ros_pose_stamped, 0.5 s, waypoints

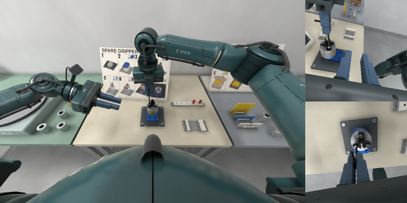R 441 17 1031, -1 0 -100, 11 -99 0, 4. L 350 131 1062, -2 -92 -39, -100 2 0, 20. Base. Head 0 48. Camera 108 0 1345, 67 0 -74, 0 -100 0
right_pose: {position: {x: 0.4412, y: 0.0169, z: 1.0307}, orientation: {x: 0.999, y: 0.054, z: -0.005, w: 0.000}}
right_gripper: {position: 0.0044}
left_pose: {position: {x: 0.3504, y: 0.1310, z: 1.0623}, orientation: {x: 0.585, y: -0.595, z: 0.385, w: 0.394}}
left_gripper: {position: 0.0196}
base: {forward: 0.0000, left: 0.0000, turn_left: 0.000}
head: {pan: 0.002, tilt: 0.838}

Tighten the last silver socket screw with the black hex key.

right_pose: {position: {x: 0.4407, y: 0.0190, z: 1.0281}, orientation: {x: 0.929, y: 0.371, z: -0.005, w: 0.002}}
right_gripper: {position: 0.0000}
left_pose: {position: {x: 0.3505, y: 0.1308, z: 1.0622}, orientation: {x: 0.585, y: -0.595, z: 0.385, w: 0.394}}
head: {pan: 0.003, tilt: 0.838}
